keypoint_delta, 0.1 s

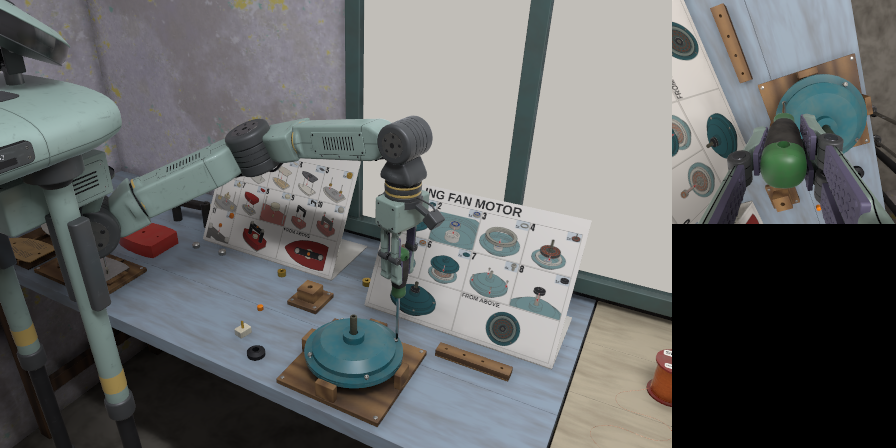R 109 565 888, 0 100 0, -75 0 -66, 31. Base. Camera 1569, -1 47 88, 100 2 0

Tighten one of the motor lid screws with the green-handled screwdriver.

R499500501475500506526500493 B500500500
